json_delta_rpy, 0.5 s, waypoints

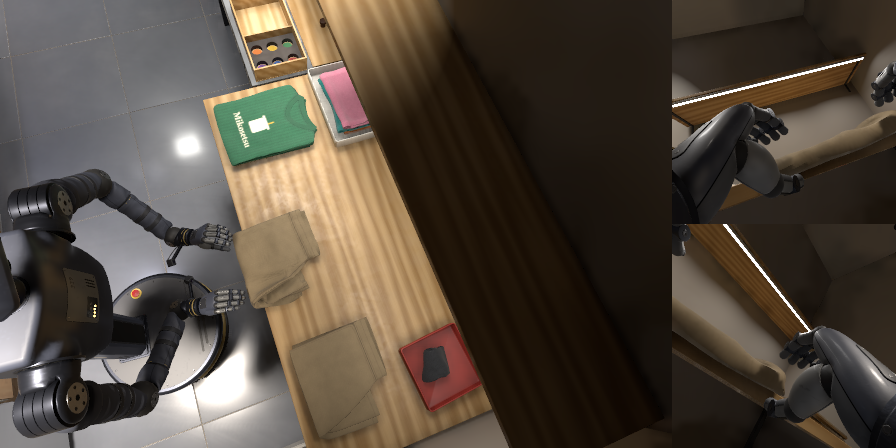R 432 -30 771, 96 -18 -22, 23 1 97, 58, tips 15 10 124, 21 83 125, 4 83 125, -12 84 121, -27 86 109. L 421 157 772, 87 -45 -20, -23 -1 -97, 58, tips 15 -10 125, 21 -83 125, 4 -83 125, -13 -84 121, -27 -86 109. Base. Camera 598 -270 2136, 15 29 -95, 96 -26 7

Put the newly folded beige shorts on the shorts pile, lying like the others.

{"right": {"position": {"x": 54.1, "y": 5.3, "z": -3.1}, "rotation": {"roll": 0.1, "pitch": -2.4, "yaw": 0.1}, "grip": 0.65, "thumb": {"thumb_x": 0.1, "thumb_y": -1.6, "thumb_z": 0.0}, "index": {"index_x": 0.0, "index_y": 1.4, "index_z": 0.0}, "middle": {"middle_x": 0.0, "middle_y": 1.4, "middle_z": 0.0}, "ring": {"ring_x": 0.0, "ring_y": 1.4, "ring_z": 0.0}, "little": {"little_x": 0.1, "little_y": 1.0, "little_z": 0.0}}, "left": {"position": {"x": 53.3, "y": 4.8, "z": -3.1}, "rotation": {"roll": -0.1, "pitch": -2.2, "yaw": 0.0}, "grip": 0.65, "thumb": {"thumb_x": 0.0, "thumb_y": 1.6, "thumb_z": 0.0}, "index": {"index_x": 0.0, "index_y": -1.2, "index_z": 0.0}, "middle": {"middle_x": 0.0, "middle_y": -1.2, "middle_z": 0.0}, "ring": {"ring_x": 0.0, "ring_y": -1.4, "ring_z": 0.0}, "little": {"little_x": -0.1, "little_y": -1.3, "little_z": 0.0}}}
